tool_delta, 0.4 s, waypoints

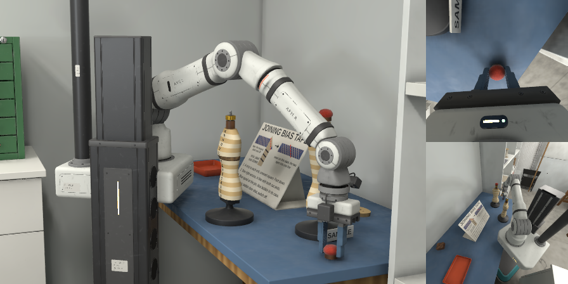R 275 473 1339, 0 100 0, 77 0 -64, 34. Base. Camera 495, 0 17 99, 100 -1 0

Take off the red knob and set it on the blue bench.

R500501503500501498516 B500500500
